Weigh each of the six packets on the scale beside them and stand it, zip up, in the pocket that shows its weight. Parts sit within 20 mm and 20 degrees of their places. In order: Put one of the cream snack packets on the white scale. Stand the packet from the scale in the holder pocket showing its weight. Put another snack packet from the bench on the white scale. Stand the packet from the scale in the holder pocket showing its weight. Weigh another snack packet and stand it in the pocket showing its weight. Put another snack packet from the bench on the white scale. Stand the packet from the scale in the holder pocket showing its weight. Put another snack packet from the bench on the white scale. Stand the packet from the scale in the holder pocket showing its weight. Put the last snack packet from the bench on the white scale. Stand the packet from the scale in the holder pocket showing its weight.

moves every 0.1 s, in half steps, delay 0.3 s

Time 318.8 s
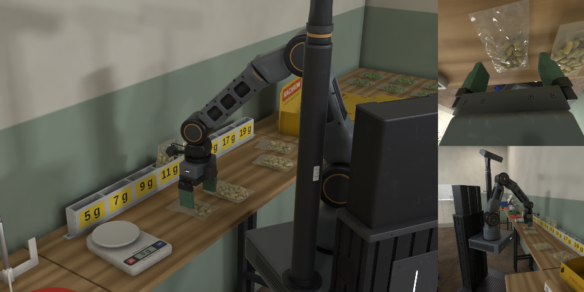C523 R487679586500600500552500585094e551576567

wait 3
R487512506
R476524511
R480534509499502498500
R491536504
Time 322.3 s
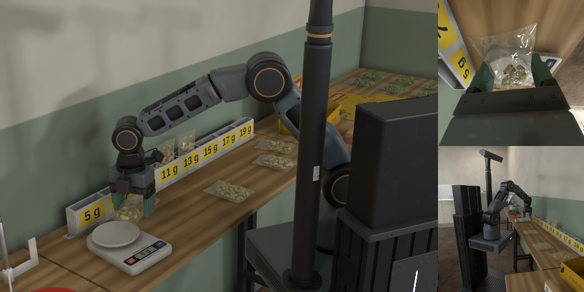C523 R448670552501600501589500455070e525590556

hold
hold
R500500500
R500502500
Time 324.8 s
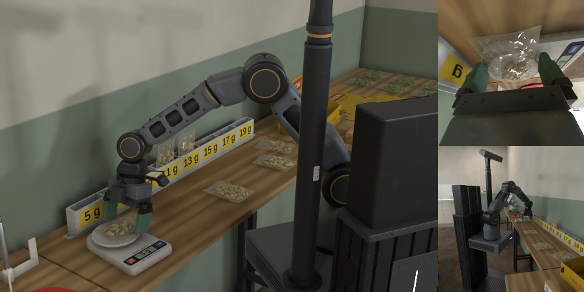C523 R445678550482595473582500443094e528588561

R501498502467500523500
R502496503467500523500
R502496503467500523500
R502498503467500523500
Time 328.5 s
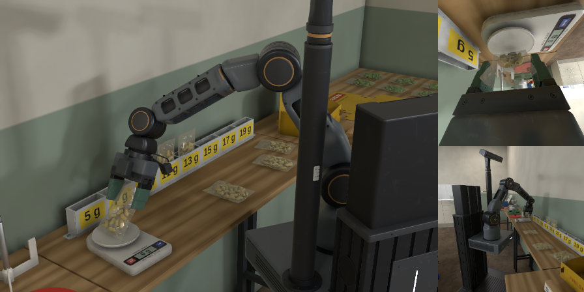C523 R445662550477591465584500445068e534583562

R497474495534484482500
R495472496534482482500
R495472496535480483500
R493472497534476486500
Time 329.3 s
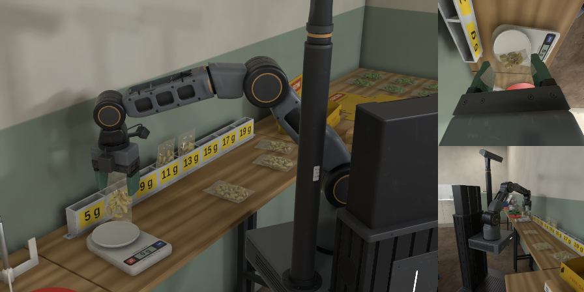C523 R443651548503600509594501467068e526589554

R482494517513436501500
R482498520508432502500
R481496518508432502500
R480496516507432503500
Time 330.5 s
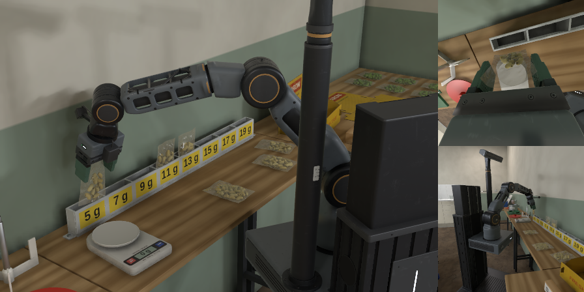C523 R425647561471593521559500581068e523591556

hold
hold
hold
hold
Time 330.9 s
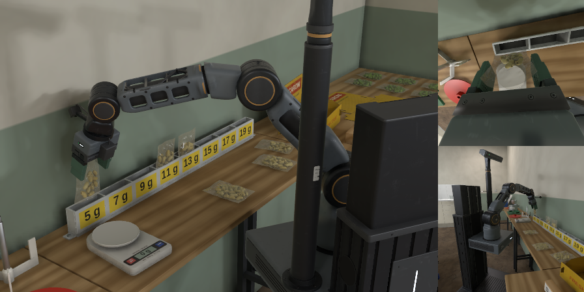C523 R424647562470593521557500582068e522592557

hold
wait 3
R493516512498500497500
R488534521497500495500
R490562517
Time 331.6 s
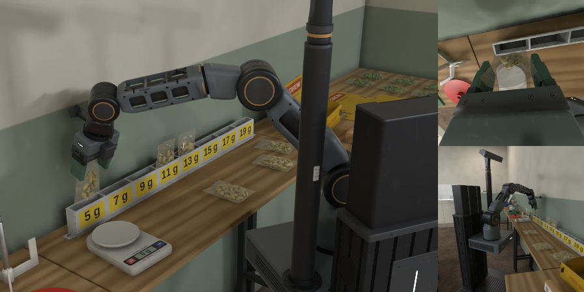C523 R424647562470593521557500582068e522592557

R496576505
R499570498
R499550498500500500518
R502524499
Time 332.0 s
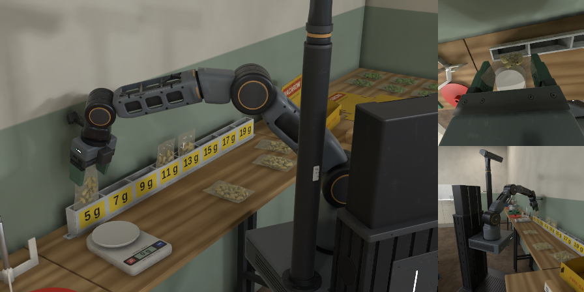C523 R422656565472594519557500582068e518596558

R502508499
hold
hold
hold
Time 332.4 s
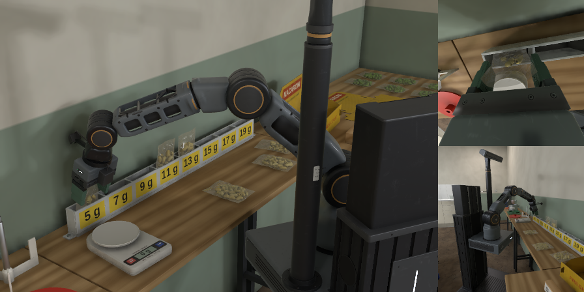C523 R422665565472594519557500582068e517597558

hold
hold
hold
hold
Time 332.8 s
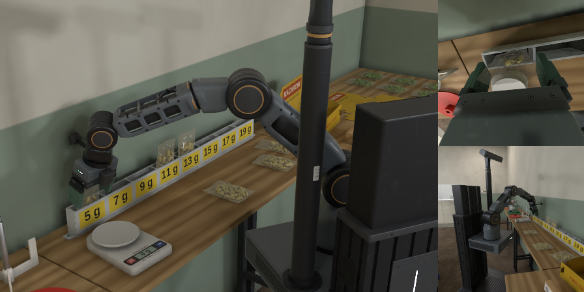C523 R422665564472594519557500582086e517597558

hold
hold
hold
hold
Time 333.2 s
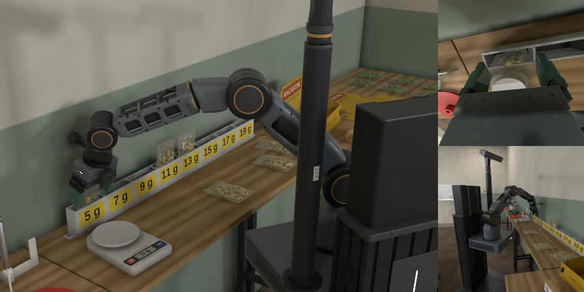C523 R422665564472594519557500582086e517597558

hold
hold
hold
hold
hold
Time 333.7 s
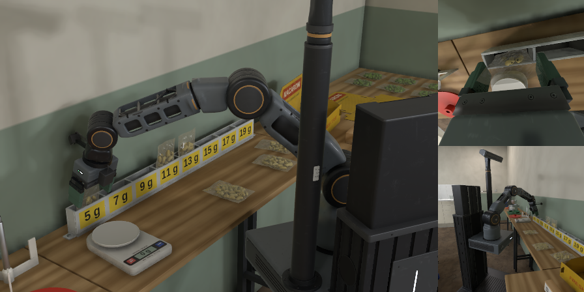C523 R422665564472594519557500582086e517597558

hold
hold
hold
hold
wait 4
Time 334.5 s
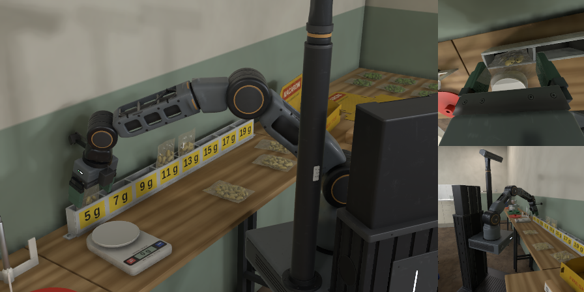C523 R422665564472594519557500582086e517597558

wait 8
R520492486497500495500
R542486473493500490500
R570480471491500487500
R590486482490500485508
R601496509491500487500
R603508534492500488500
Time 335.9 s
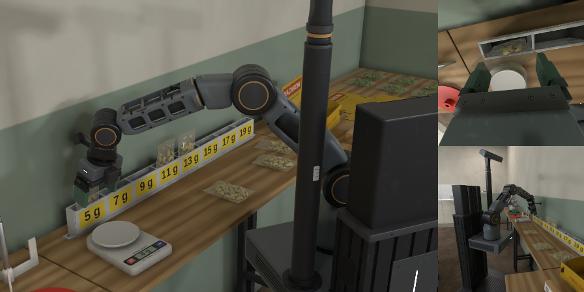C523 R430663560478596516557500582086e522592557

R601516552493502490500
R598520559494502492500
R596522563494500492500
R595522564494500492500
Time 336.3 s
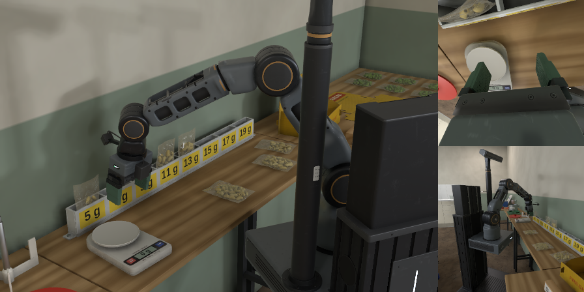C523 R451664566486598510557500582094e536582560

R592522563495500493500
R592522563495500493500
R592522563497500492500
R592522563497502492500
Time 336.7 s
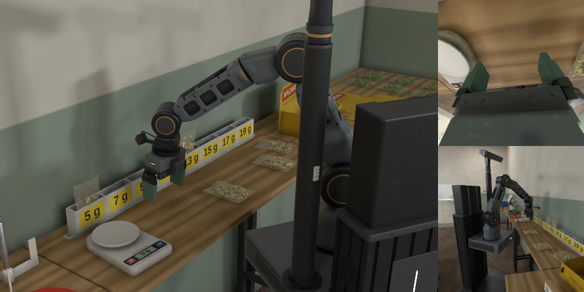C523 R471669579491599506557501582094e547577564

R592522563495502493500
R592522563495500493500
R588522561498500494500
R583520557498500494500
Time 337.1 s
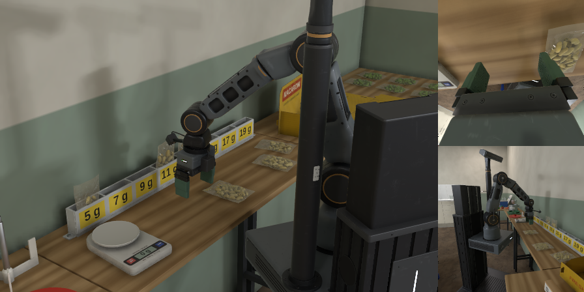C523 R490674592495600503558501581094e556574566

R569516547497500495500
R551512535
R525506519501500497500
hold
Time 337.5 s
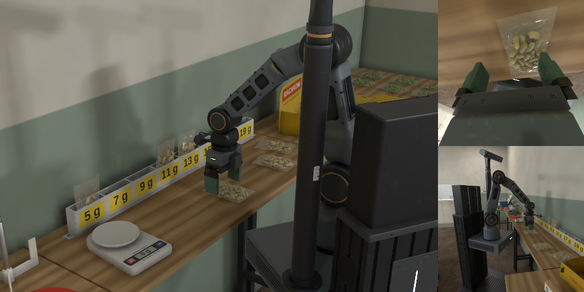C523 R507678604499600500558501582094e561573568

R499500503
hold
R498502501
R490514507
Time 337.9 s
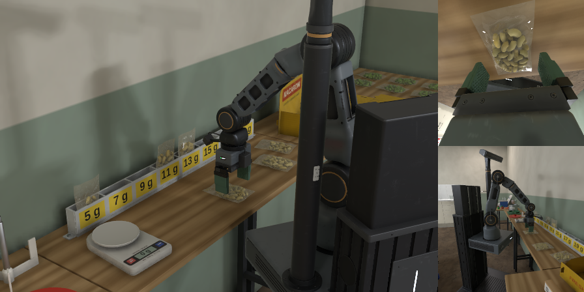C523 R510679606500600500558500582094e562573569

R485526513
R487536513
R495534506
R498526501
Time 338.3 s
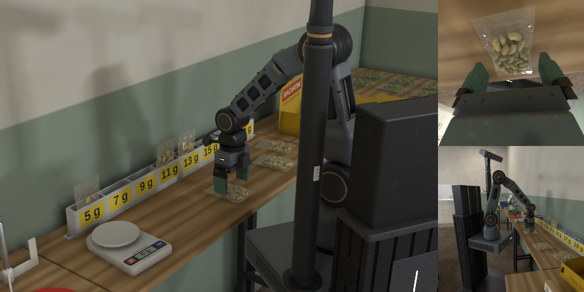C523 R509682608500600500558500582094e559574571

R500518500500500500476
hold
hold
hold
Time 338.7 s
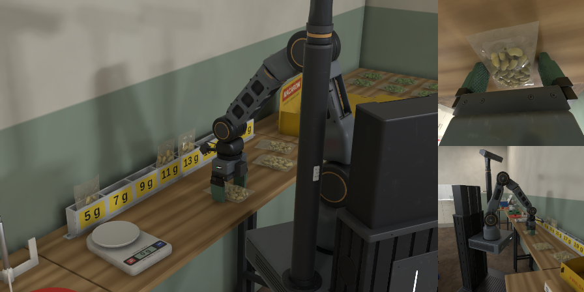C523 R508687609500600500558500582094e555576574

hold
hold
hold
hold
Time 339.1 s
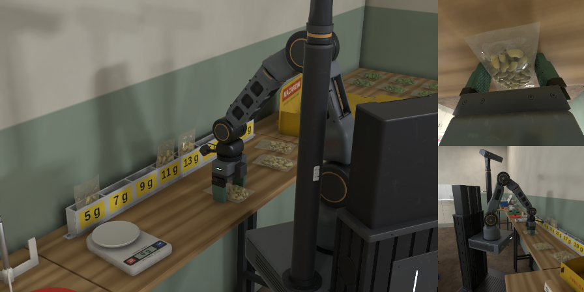C523 R508688609500600500558500582074e554576574

R500498500
R500478500
R496456498
R485436486500510500500
R468428471500522500500
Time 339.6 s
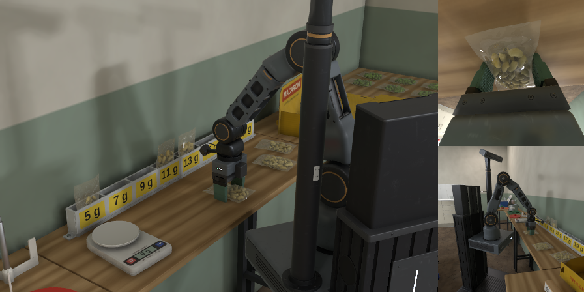C523 R508687609500600500558500582070e556576574

R448440453500536500500
R434462439500546500500
R426482432500552500500
R423490429500554500500
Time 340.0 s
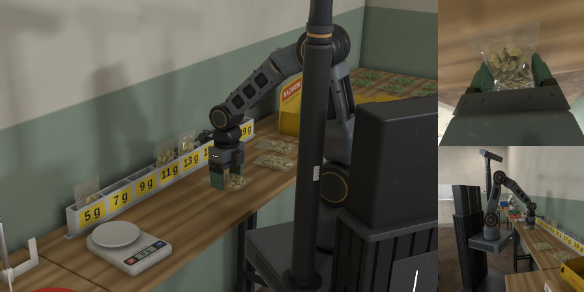C523 R503674604500600500566500575070e561573567

R421498428500556500500
R421502428498556501500
R421504428498556501500
R421504428500556500500
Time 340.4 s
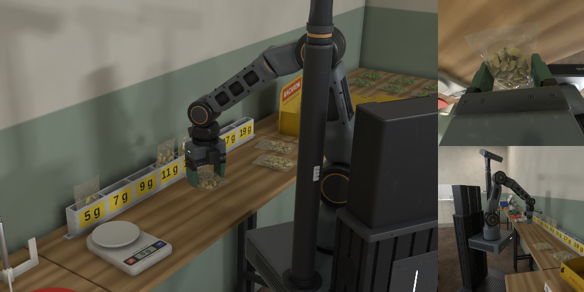C523 R488669590500600501589499545070e554575566

R421504428500556500500
R421504428498554501500
R421504428498554501500
R421504428500554500500
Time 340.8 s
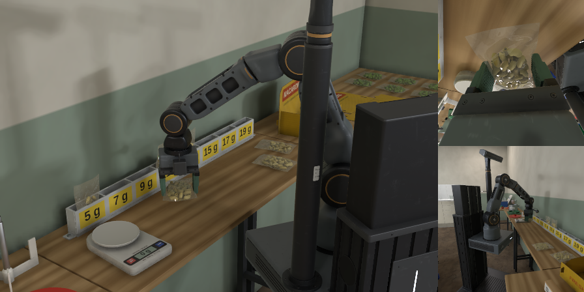C523 R472670575501600501600499506070e543579563

R426504432501552502500
R430504437501550502500
R443502449498540501500
R460502462498530501500
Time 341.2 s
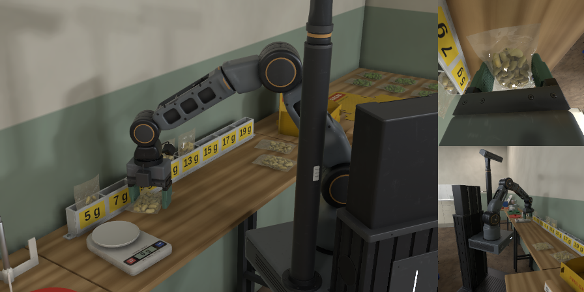C523 R455670559501600500594499467070e530586559

R479502480498516501500
R493502493
hold
hold
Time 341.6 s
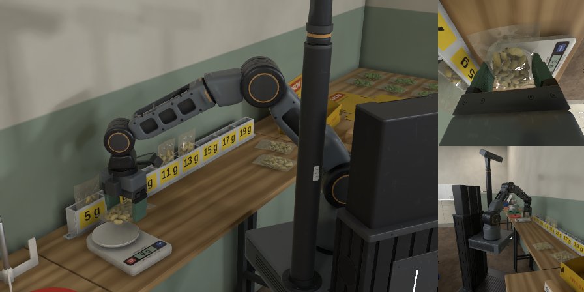C523 R445670549500600500582500443070e523591556

R500514500
R499528498
R499532498
R500526500
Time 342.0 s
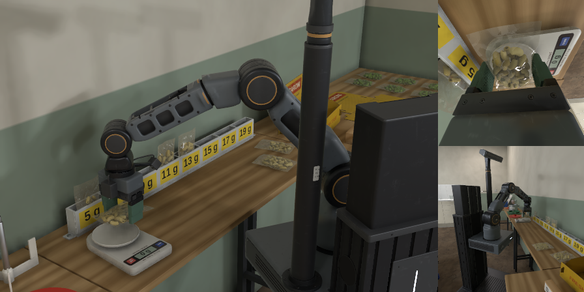C523 R445671549500600500582500443070e523591556

R501518502
R501512502501500502524
R500506500
hold
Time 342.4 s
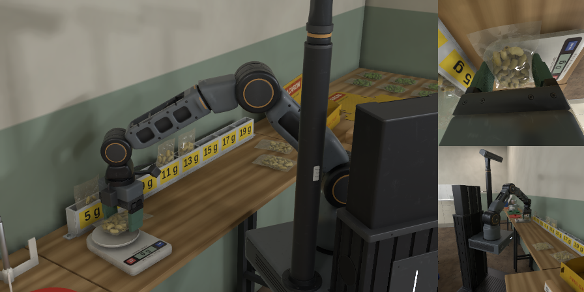C523 R444677549500600500582499443070e521593555

hold
hold
hold
hold
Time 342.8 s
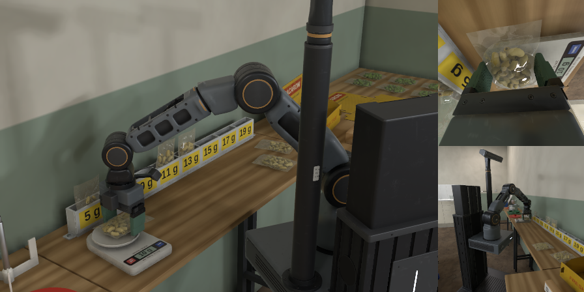C523 R444678549499600500582500443083e521593555

R501500502490500507500
R501498502480500514500
R502496503472500519500
R502498503469500521500
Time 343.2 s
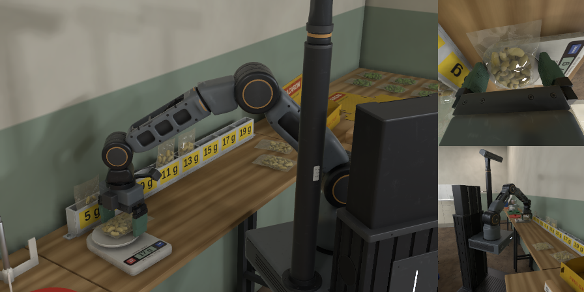C523 R444678549499600499582500443094e522592556

R501498504467502523500
R502496503467502523500
R502498503467500523500
R502498503467500523500
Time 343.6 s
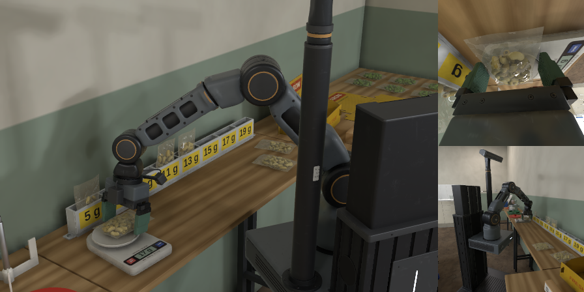C523 R445678549485597479582500443094e527588560

R501498502467500523500
R503496501468500524500
R504496502468500524500
R503498505467500523500
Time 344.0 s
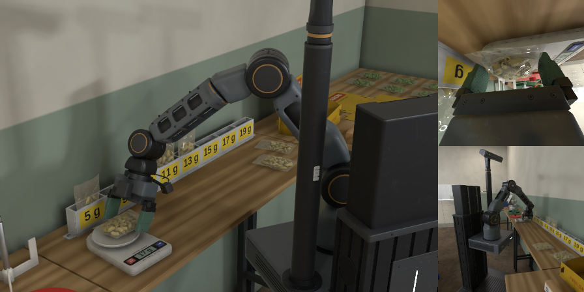C523 R445677550470585457582500443094e529587565

R501498504467500523500
R501498504467500523500
R503496505468500524500
R503496505470500523500
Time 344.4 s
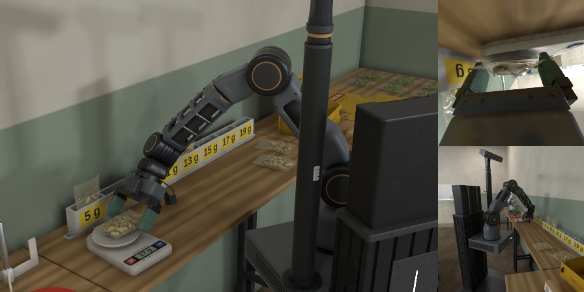C523 R446677551457567439582500443094e529588569

R503498505472500519500
R502500503477500516500
R502500503487500509500
hold
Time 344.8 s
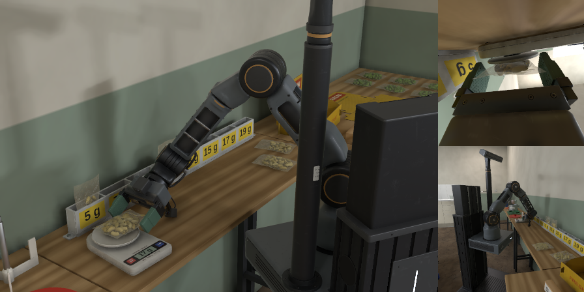C523 R446676552448543426582500443094e525591574

hold
hold
R499500498500500500474
hold
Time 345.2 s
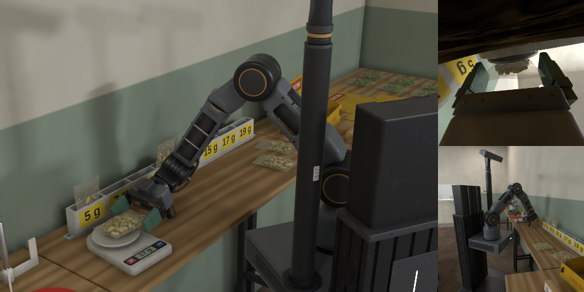C523 R447676552446534423582500443094e524593575

R500500500
hold
hold
hold
hold
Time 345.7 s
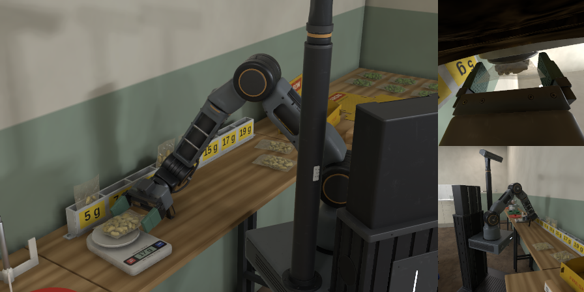C523 R447676552446534423582500443083e524593575

hold
R500494500505500497500
R500488500515500490500
R503480501525500483500
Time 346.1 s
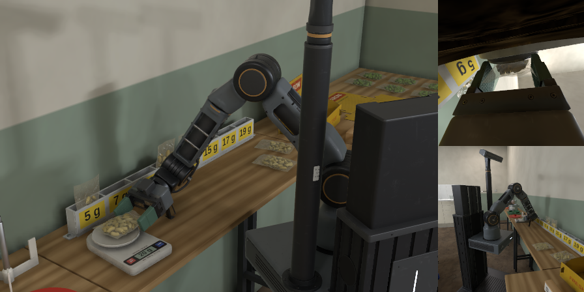C523 R447676552446534423582500443068e524593575

R502476499530498480500
R500474500531500479500
R496474498532500476500
R498474497534500475500
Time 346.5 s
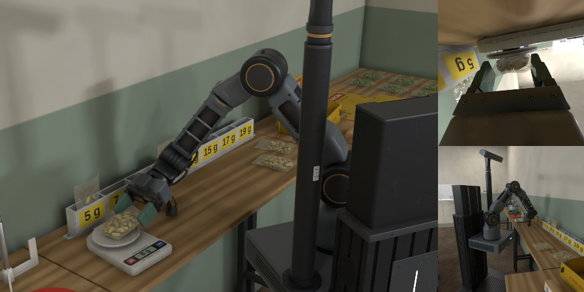C523 R447673552451551429582500443068e529588572

R497476495533500477500
R495476493533500477500
R494476492533500477500
R492478491533500477500
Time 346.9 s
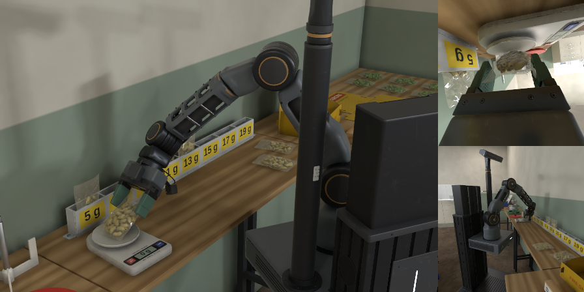C523 R446667551462574445582500443068e534583567

R492480491533500477500
R492484488532500476500
R491486487532500476500
R491484487533498477500
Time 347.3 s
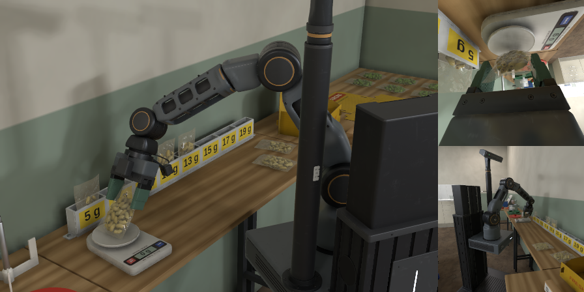C523 R445663550473588462582500443068e535583563

R492482488533496477500
R494480492534492479500
R495476493532486480500
R500472500529480482500
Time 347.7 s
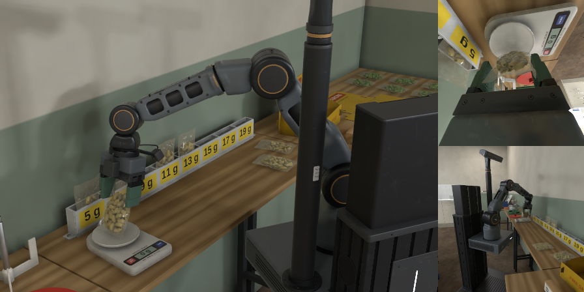C523 R443659547491599487583500444068e528587557

R504468509526476485500
R515468526524470489500
R526470545520468491500
R539476568515468494500
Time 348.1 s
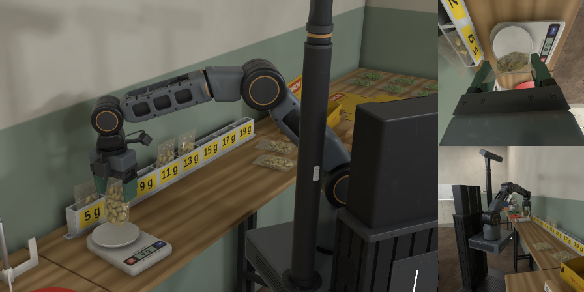C523 R443653547504600509589500455068e523591553

R550486587512468497500
R557492597508470497500
R559496600504472499500
R559498600504474499500
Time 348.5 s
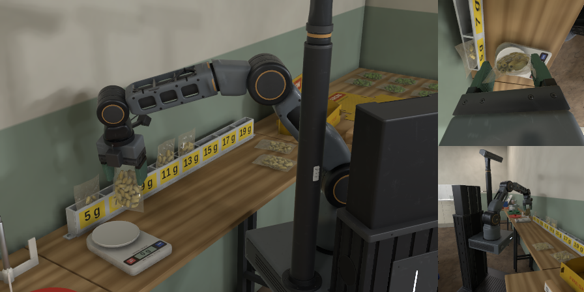C523 R450648560505597523597500478068e531585556

R559498600504476499500
R558498599502476499500
R558498599502476499500
R558496599503474501500
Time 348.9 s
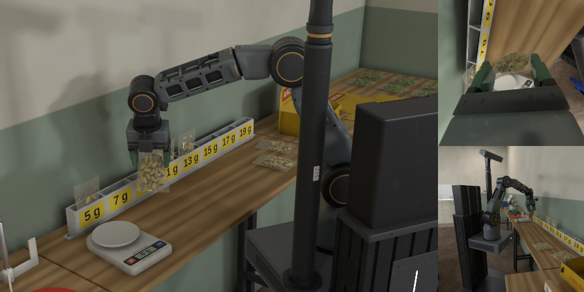C523 R462648581501596526600500497068e544578562

R558498599504474499500
R558498599504476499500
R558498599503476501500
R558498599504476502500
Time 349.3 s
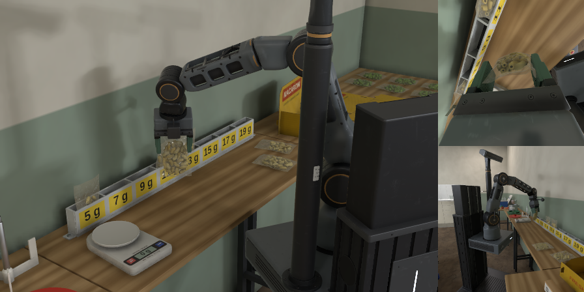C523 R475648602496596527599500516068e554575565

R556498600504474502500
R556498600503474501500
R556498600503476501500
R558498599504476502500
